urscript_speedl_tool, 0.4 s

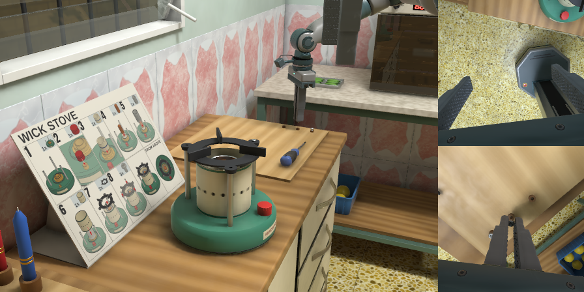R 271 550 1598, 0 100 0, -22 0 98, 10. L 170 137 713, 0 100 0, 6 0 100, 128. Base. Camera 1455, 0 38 92, 100 0 0

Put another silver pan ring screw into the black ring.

speedl(in_tool([0.056, -0.059, -0.076, 0.00, 0.00, -0.44]), a=5) # right
rq_move(242) # right
speedl(in_tool([0.000, 0.000, 0.000, 0.00, 0.00, 0.00]), a=5) # left
rq_move(0) # left
set_base([0.000, 0.000, 0.000])
